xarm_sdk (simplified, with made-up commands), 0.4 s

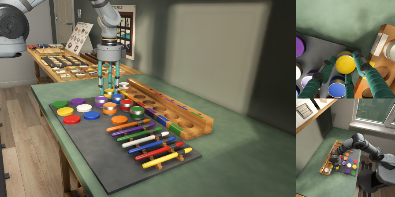R 586 138 841, 0 0 -100, 52 85 0, 50. Base. Camera 183 -732 1158, 54 77 -34, 83 -56 5
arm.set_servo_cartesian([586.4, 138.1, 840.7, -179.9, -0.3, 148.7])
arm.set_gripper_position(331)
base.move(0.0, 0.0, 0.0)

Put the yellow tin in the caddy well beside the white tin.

arm.set_servo_cartesian([600.3, 136.6, 862.6, -179.9, -0.2, 148.7])
arm.set_gripper_position(272)
